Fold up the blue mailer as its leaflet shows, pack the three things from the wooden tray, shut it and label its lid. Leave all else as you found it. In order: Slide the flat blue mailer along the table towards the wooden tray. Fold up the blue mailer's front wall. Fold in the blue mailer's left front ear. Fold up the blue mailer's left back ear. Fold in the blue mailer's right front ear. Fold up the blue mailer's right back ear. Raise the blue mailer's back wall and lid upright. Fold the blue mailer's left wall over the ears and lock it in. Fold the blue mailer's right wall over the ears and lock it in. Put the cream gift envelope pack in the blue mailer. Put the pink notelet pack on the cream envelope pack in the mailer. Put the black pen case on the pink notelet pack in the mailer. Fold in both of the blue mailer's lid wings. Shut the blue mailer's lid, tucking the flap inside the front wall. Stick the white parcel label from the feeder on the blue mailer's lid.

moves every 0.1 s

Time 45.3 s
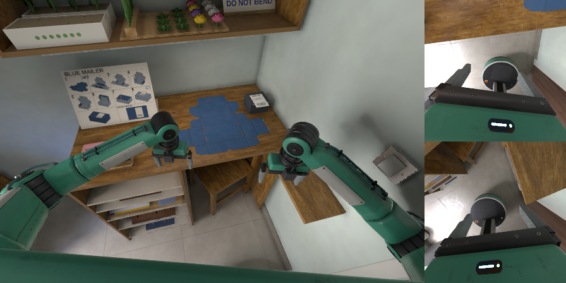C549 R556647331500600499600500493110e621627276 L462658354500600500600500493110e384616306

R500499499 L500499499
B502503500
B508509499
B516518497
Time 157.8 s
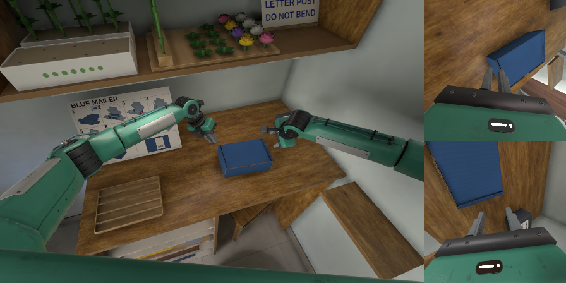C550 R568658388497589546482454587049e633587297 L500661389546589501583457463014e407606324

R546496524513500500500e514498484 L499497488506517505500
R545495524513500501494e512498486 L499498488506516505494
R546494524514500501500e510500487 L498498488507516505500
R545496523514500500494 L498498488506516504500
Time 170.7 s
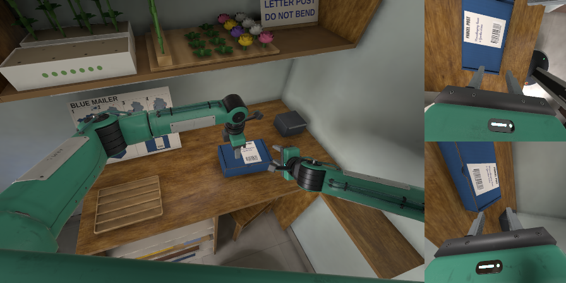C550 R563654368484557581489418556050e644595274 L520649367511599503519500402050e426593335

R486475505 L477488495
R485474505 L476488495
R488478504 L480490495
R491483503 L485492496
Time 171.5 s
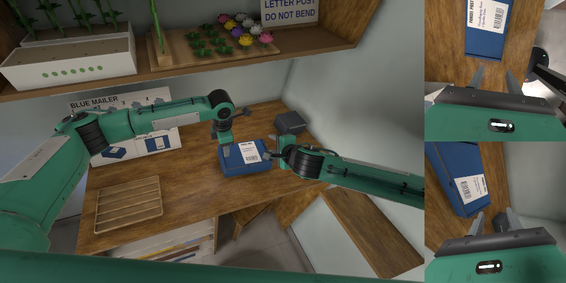C550 R557642371484557581489418556050e643592279 L510645365511599503519500402050e416591334

hold
R499499499
hold
hold
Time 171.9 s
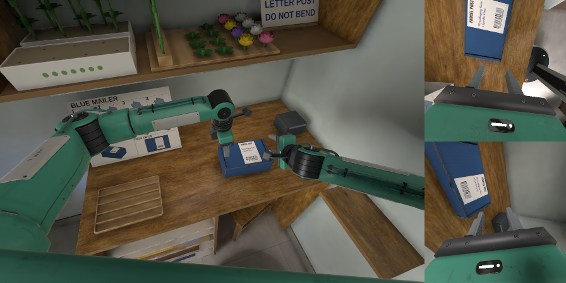C550 R557642371485557581489418556050e643592279 L510645365511599502519500402050e416591334

hold
hold
hold
hold
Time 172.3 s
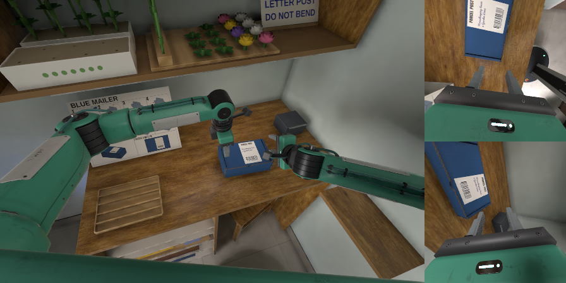C550 R557642371485557581489418556050e643592279 L510645365511599502519500402050e416591334

done
